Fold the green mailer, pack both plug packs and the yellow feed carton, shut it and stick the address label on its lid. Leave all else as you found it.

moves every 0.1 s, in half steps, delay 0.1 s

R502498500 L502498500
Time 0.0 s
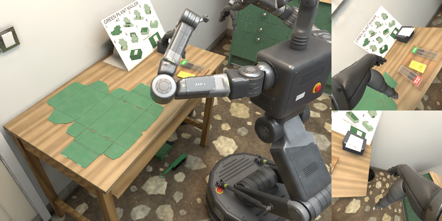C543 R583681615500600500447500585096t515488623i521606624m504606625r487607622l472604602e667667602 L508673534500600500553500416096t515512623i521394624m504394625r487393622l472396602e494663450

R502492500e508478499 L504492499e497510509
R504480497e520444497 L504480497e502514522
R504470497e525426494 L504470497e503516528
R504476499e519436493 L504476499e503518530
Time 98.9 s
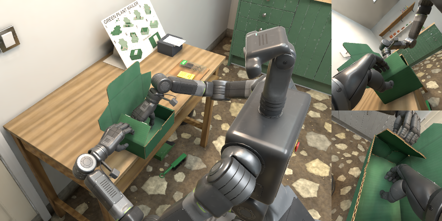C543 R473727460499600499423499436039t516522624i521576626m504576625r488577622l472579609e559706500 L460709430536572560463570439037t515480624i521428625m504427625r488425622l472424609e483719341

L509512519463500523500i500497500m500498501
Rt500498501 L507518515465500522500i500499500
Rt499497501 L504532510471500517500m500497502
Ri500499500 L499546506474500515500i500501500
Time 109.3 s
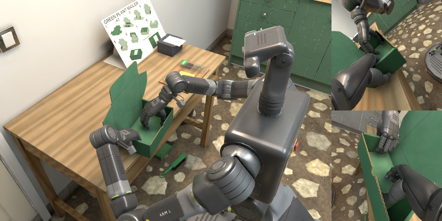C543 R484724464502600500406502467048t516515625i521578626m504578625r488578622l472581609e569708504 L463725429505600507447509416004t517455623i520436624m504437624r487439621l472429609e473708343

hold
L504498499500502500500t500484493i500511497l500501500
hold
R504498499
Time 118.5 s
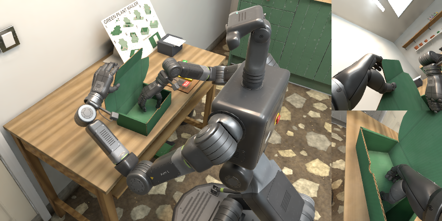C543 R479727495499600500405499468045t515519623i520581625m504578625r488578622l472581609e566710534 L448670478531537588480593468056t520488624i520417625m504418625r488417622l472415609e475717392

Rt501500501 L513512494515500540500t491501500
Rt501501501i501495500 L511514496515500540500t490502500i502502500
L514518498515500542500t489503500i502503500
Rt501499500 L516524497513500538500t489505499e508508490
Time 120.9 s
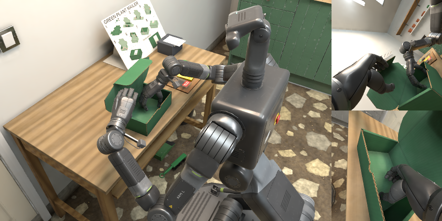C543 R480724496501600500406501467046t515517625i521578625m504578625r488578622l472581609e566709535 L461684453502551586469582452055t515489624i521418625m504419625r487417622l472415609e494729364

Rt500499500 L448486420468512477500m500498500
L444490435460514482500
L444496449457516485500
L462498468468512491500
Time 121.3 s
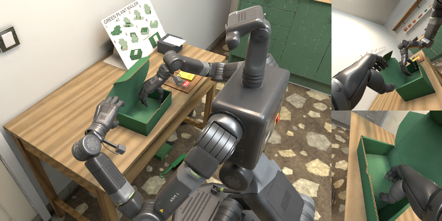C543 R481720496500600500407500465047t515516624i521578625m504578625r488578622l472581609e565707536 L450683437517568572476573437056t515489624i521418625m504418625r487417622l472415609e482718354

hold
hold
hold
R502498500
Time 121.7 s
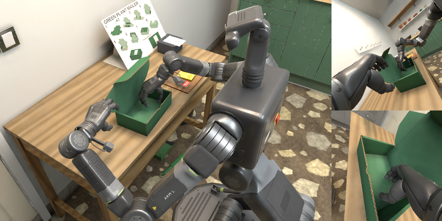C543 R480720496500600500406500465047t515516625i521578625m504578625r488578622l472581609e565707536 L447683434522574563475567430056t515489624i521418625m504418625r487417622l472415609e476710352

R502494500 L502492500
R502480500e500480500 L504478499e501486506
R502460500e504458499 L504460499e504470511
R502444502e506442497 L504446501e504456513
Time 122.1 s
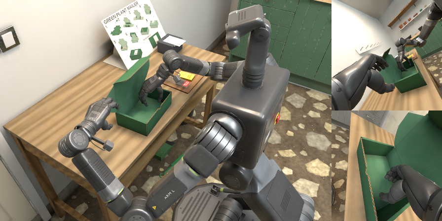C543 R480717496500600500406500465047t515516625i521578625m504578625r488578622l472581609e565706536 L447680434522574564475567430056t515489624i521418625m504418625r487417622l472415609e475710352

R504444501e504442497 L504444501e502452512
R502450502500500500500e503448495 L502448502e502454510
R502458500e505452495 L500456502e503456508
R502470500e509458492 L500468502e509462507
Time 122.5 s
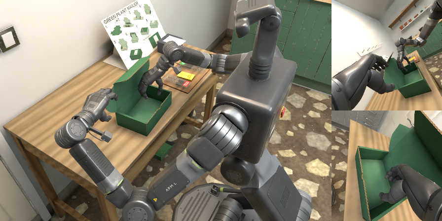C543 R480707496500600500406500465047t515516625i521578625m504578625r488578622l472581609e565694536 L447670434522574564475567430056t515489624i521418625m504418625r487417622l472415609e476700354

Re509474494 Le511478504
hold
hold
hold
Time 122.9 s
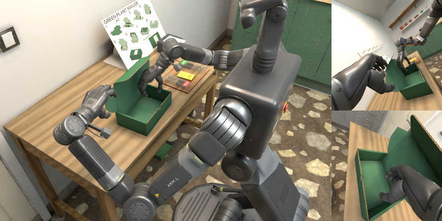C543 R480704496500600500406500465047t515516625i521578625m504578625r488578622l472581609e567689535 L447667434522574564475567430056t515489624i521418625m504418625r487417622l472415609e477695355

hold
hold
R530488546500510500500t500494500i500506501m500506501r500506500l501503500
R558482589500522500500t500490500i500511501m500511501r500511500l500510500
R576478621500530500500i500509500l500509500 L504496501498500500500
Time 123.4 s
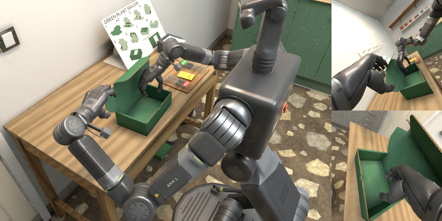C543 R482704498500600500406500466050t515514625i521579625m504579625r488580622l472581609e569688536 L447667434522574564475567430056t515489624i521418625m504418625r487417622l472415609e477695355

R578478621500526500500
R577484617500506500500t500498500
R578490612500484498500
R579494614500466498500
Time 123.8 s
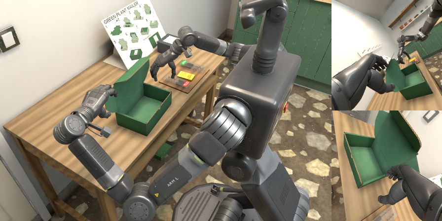C543 R496700522500600500402500480067t515506625i521588625m504588626r487589622l472590609e589683544 L447667434522574563475567430056t515489624i521418625m504418625r487417622l472415609e477695355

R581496616500454500500
R581498616500448500500
R583500614500446500500
R580500612500444500500
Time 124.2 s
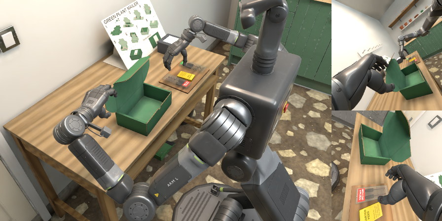C543 R512700545500600500411500455068t515505625i521588625m504589626r488589622l472590609e604675548 L447667434522574563475567430056t515489624i521418625m504418625r487417622l472415609e477695355

R580498612500444500500
R580498612502446500500
R575506605502450500500
R555544574502462500500
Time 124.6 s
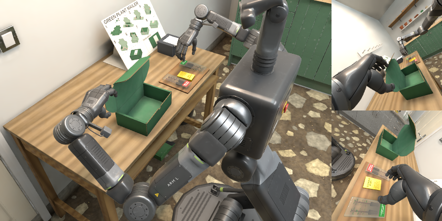C543 R528700567500600499433499425068t515505625i521588625m504589626r488589622l472590609e604670550 L447667434522575563475567430056t515489624i521418625m504418625r487417622l472415609e477695355

R531576539502478498500
R513566514502490498500
hold
R500502498
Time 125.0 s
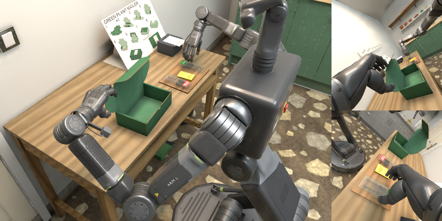C543 R535711578500600499448499415068t515505625i521588625m504589626r488589622l472590609e600671550 L447667434522575563475567430056t515489624i521418625m504418625r487417622l472415609e477695355

hold
R500498498
R500516500
R500546498
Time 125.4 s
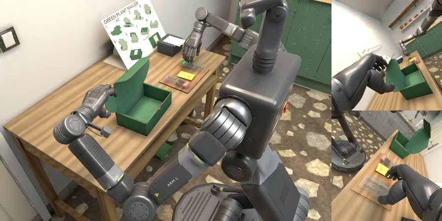C543 R535711578500600500448500414068t515505625i521588625m504589626r488589622l472590609e600672550 L447667434522575563475567430056t515489624i521418625m504418625r487417622l472415609e477695355

R502566498500498500500
R502566498
R500546500
R502522498
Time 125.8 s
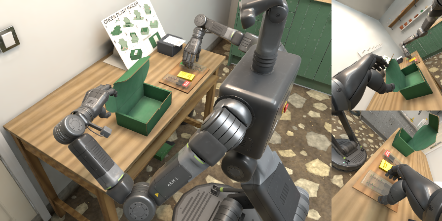C543 R535722578500600500449499414068t515505625i521588625m504589626r488589622l472590609e599675549 L447667434522575563475567430056t515489624i521418625m504418625r487417622l472415609e477695355

hold
hold
hold
hold
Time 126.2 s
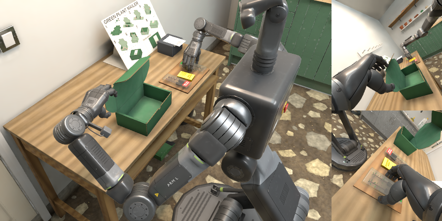C543 R535725578500600500449500414068t515505625i521588625m504589626r488589622l472590609e599676548 L447667434522575563475567430056t515489624i521418625m504418625r487417622l472415609e477695355

hold
hold
R498496498
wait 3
Rt500502500i500497500m500497500r500497500l500498500
Rt500508500i500492500m500492500r500492500l500492500
Rt500511500i500488500m500488500r500488500l500488500
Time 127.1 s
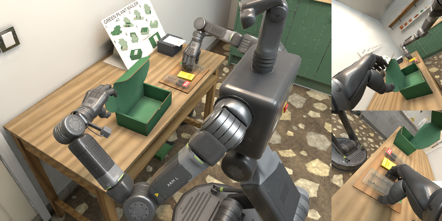C543 R535725578500600500449500414067t515506625i521588625m504588626r488588622l472589609e598676548 L447667434522575563475567430056t515489624i521418625m504418625r487417622l472415609e477695355

Rt500511500i500488500m500488500r500488500l500489500
Rt500499500i499500500m500498500r500495500l500495500
Rt500504500i500500499m501501499r500499500
Rt500510499i500498500m501500499
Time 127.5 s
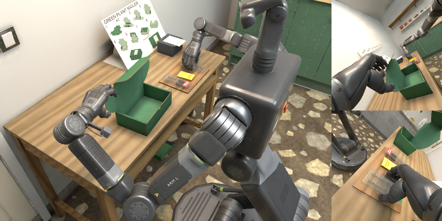C543 R535725578500600500449500414052t515510625i521578626m503578626r487577622l472576609e598676548 L447667434522575563475567430056t515489624i521418625m504418625r487417622l472415609e477695355

Rt500511499
Ri500495500m500496499l500499500
Ri500494499l500498500
hold
hold
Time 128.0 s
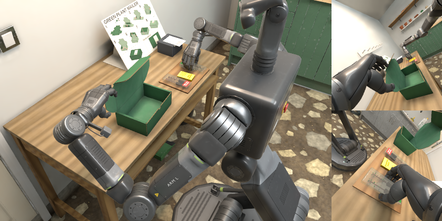C543 R535725578500600500449500414051t515512625i521579625m504579625r487578622l472575609e598676548 L447667434522575563475567430056t515489624i521418625m504418625r487417622l472415609e477695355

R500470498
R497440492500504500500
R486408480502518500500
R475398462500532500500
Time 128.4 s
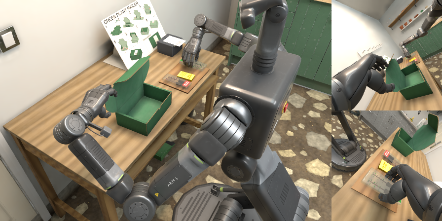C543 R534718577500600500447500415051t515512625i521578625m504579625r487578622l472575609e599675549 L447667434522575563475567430056t515489624i521418625m504418625r487417622l472415609e477695355

R464416445500544500500
R456446435500552500500e546492496
R453474429500558500500e546496494
R451488425498562500500e539498493
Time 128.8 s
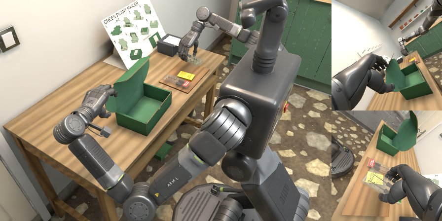C543 R527704567500600501424501435051t515512625i521578625m504579625r487578622l472575609e607672549 L447667434522575563475567430056t515489624i521418625m504418625r487417622l472415609e477695355

R448496424498562500500
R446496424498562502500
R446496424500562502500
R448496424500564502500
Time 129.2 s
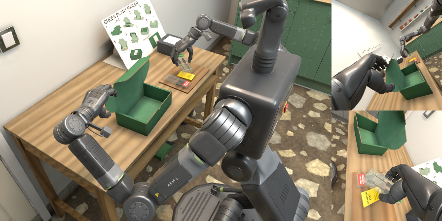C543 R517703552500600500404501472051t515512625i521578625m504579625r487578622l472575609e612672548 L447667434522575563475567430056t515489624i521418625m504418625r487417622l472415609e477695355

R448498424498564500500
R446498424498564500500
R447496426500564500500
R446494424500562500500
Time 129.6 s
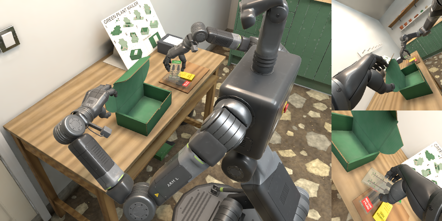C543 R507703537501600500401501514051t515512625i521578625m504579625r487578622l472575609e606678547 L447667434522575563475567430056t515489624i521418625m504418625r487417622l472415609e477695355

R446494420500552502500
R442496413500538502500
R440498401500522500500
R439498393t499509499i500496500m500497500
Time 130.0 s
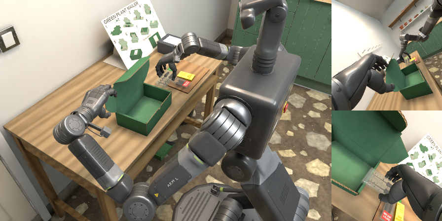C543 R495702521500600500410500545051t515512625i521578625m504579625r487578622l472575609e585687542 L447667434522575563475567430056t515489624i521418625m504418625r487417622l472415609e477695355

R438498389
R438498389
R437506393
R439516403
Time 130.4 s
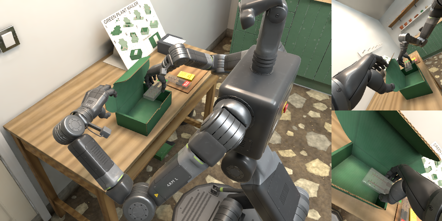C543 R483702499501600500411501546051t515512624i521579625m504579626r487578622l472575609e563691531 L447667434522575563475567430056t515489624i521418625m504418625r487417622l472415609e477695355

R447544430
R458568458500500502500
R477584484
R491586495e525526492
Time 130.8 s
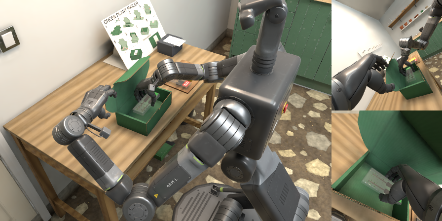C543 R473712486501600500411500546051t515512624i521579625m504579626r487578622l472575609e552695520 L447667434522574563475567430056t515489624i521418625m504418625r487417622l472415609e477695355

R500572502 L504498501
R503554504
R502530502
hold
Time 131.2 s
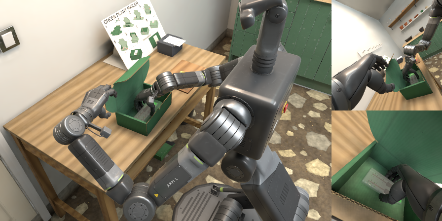C543 R472726486500600500411500546051t515512624i521579625m504579626r487578622l472575609e556699518 L447667434522574563475567430056t515489624i521418625m504418625r487417622l472415609e477695355

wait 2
Rt500505500i500498500m500498500r500499500
Rt500499500i500499500m500499500r500499500
Ri500501500m500501500r500501500l500501500
Rt500499500i500502500m500502500r500502500l500502500
Rt500499500i500503500m500503500r500503500l500503500
Rt500498500i500503500m500503500r500504500l500504500
Rt500493500i500508500m500509500r500510500l500512500
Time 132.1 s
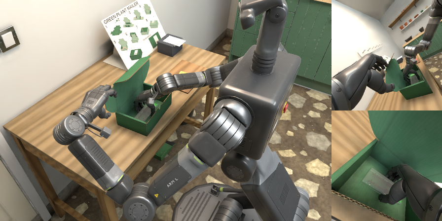C543 R472726486500600500411500546056t515510624i521581626m504581626r487580622l472576609e557700518 L447667434522574563475567430056t515489624i521418625m504418625r487417622l472415609e477695355

Rt500488500i500513500m500513500r500514500l500518498
Rt500485500i500516500m500516500r500515499l500518495
Rt500486499i500512500m500515499r500512499l500513494
Rt500492499r500509500l500508496
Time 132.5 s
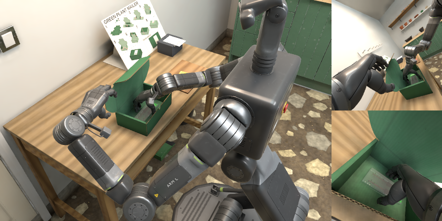C543 R472726486500600500411500546082t515498625i521595626m504595626r487595622l472595607e557700518 L447667434522574563475567430056t515489624i521418625m504418625r487417622l472415609e477695355

Ri500504499
Rm500501500l501500500
Rl500500501
hold
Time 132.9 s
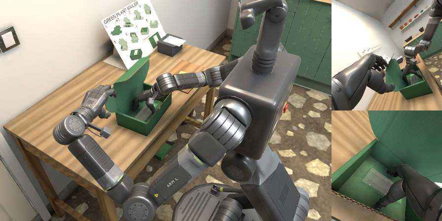C543 R472726486500600500411500546096t515490624i521603625m504604625r487604622l472603603e557700518 L447667434522574563475567430056t515489624i521418625m504418625r487417622l472415609e477695355

hold
hold
hold
R502486502
R502462500
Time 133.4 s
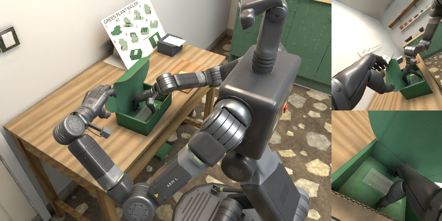C543 R472726486500600500411500546096t515490624i521604625m504604625r487604622l472601604e557700518 L447667434522574563475567430056t515489624i521418625m504418625r487417622l472415609e477695355

R502436500
R504416499
R518408509
R541404525
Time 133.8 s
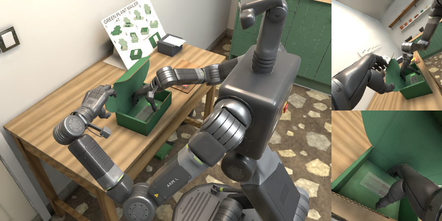C543 R472716486500600500411500546096t515490624i521604625m504604625r487604622l472601604e553697519 L447667434522574563475567430056t515489624i521418625m504418625r487417622l472415609e477695355

R560420555e525472550
R569450583e558478563
R569474606e583484569
R566488612e596486563
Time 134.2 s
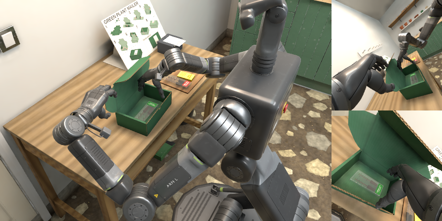C543 R481701495500600500411500546096t515490624i521604625m504604625r487604622l472601604e557691527 L447667434522574563475567430056t515489624i521418625m504418625r487417622l472415609e477695355

R566490612
R568492612
R572494611
R578498608
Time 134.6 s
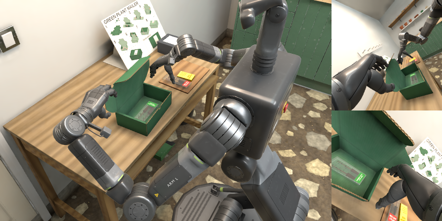C543 R494699517500600500411500546096t515490624i521604625m504604625r487604622l472601604e577688539 L447667434522574563475567430056t515489624i521418625m504418625r487417622l472415609e477695355

R581500604500498500500
R585502603
R582502601500498500500
R583504603
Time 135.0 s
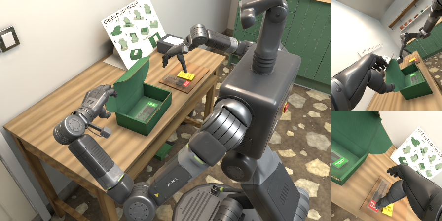C543 R509699539500600500411500545096t515490624i521604625m504604625r487604622l472601604e602681545 L447667434522574563475567430056t515489624i521418625m504418625r487417622l472415609e477695355

R567526584
R541566552
R518576519
R505548505
